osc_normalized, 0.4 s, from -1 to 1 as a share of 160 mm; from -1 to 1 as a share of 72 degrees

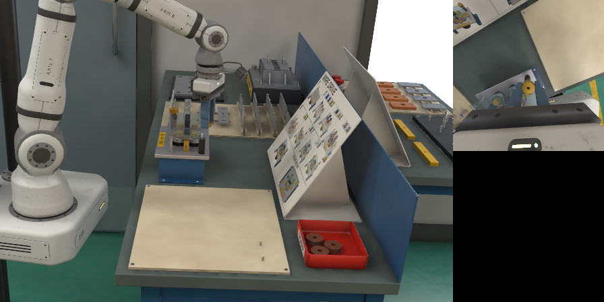R 435 188 161, 1 -1 -100, -20 -98 1, 25. Base. Camera 641 -1261 685, -10 92 -38, 99 13 6

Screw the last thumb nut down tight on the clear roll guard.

[-0.055, 0.032, -0.063, 0.001, 0.000, 0.145, 0.99, 0.000, 0.000, 0.000]
